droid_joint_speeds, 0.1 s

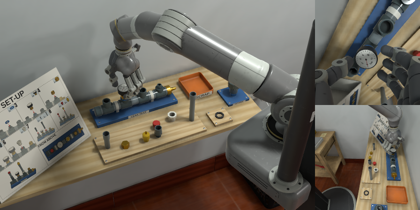R joints -33 63 -39 77 29 61 132, 729 118 123, 7 2 -100, -96 -26 -7, 62, tips 0 -42 175, 30 35 177, 0 43 178, -30 34 177. Torso joints 874. Base. Camera -484 941 1395, 56 -46 -68, -64 -77 -1

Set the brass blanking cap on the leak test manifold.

[0.00, -0.70, 0.62, 1.09, 0.50, -1.56, -1.53, 0.62, 0.000, 0.010, 0.008, 0.000, 0.014, 0.010, 0.000, 0.000, 0.000, 0.000, 0.000, 0.000, -0.001, 0.000, 0.000, 0.00]
